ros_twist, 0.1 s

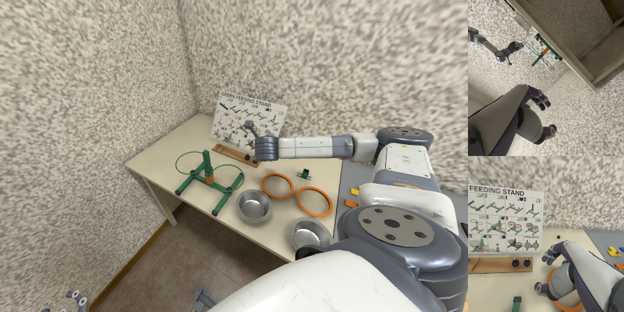R 496 -407 1028, 48 5 -88, 11 -99 1, 45, tips 15 17 125, 24 77 125, 7 77 126, -10 40 66, -21 39 60. L 373 302 970, 98 13 15, -13 99 -1, 38, tips 15 -20 124, 23 -73 126, 6 -73 125, -10 -40 66, -22 -40 59. Base. Head -31 44. Camera 120 -43 1507, 62 -38 -69, -52 -85 0

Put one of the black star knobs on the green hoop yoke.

right_twist: {linear: {x: 0.014, y: -0.010, z: 0.014}, angular: {x: -0.01, y: 0.16, z: 0.00}}
right_gripper: {position: 0.044}
right_thumb: {thumb_x: 0.008, thumb_y: 0.018, thumb_z: 0.000}
right_index: {index_x: 0.000, index_y: -0.010, index_z: 0.000}
right_middle: {middle_x: 0.000, middle_y: -0.015, middle_z: 0.000}
right_ring: {ring_x: 0.000, ring_y: 0.000, ring_z: 0.000}
right_little: {little_x: 0.000, little_y: 0.000, little_z: 0.000}
left_twist: {linear: {x: 0.000, y: 0.000, z: 0.000}, angular: {x: 0.00, y: 0.00, z: 0.00}}
left_gripper: {position: 0.038}
left_thumb: {thumb_x: 0.000, thumb_y: 0.000, thumb_z: 0.000}
left_index: {index_x: 0.000, index_y: 0.000, index_z: 0.000}
left_middle: {middle_x: 0.000, middle_y: 0.000, middle_z: 0.000}
left_ring: {ring_x: 0.000, ring_y: 0.000, ring_z: 0.000}
left_little: {little_x: 0.000, little_y: 0.000, little_z: 0.000}
cmd_vel: {linear: {x: 0.000, y: 0.000}, angular: {z: 0.00}}
head: {pan: 0.00, tilt: 0.00}
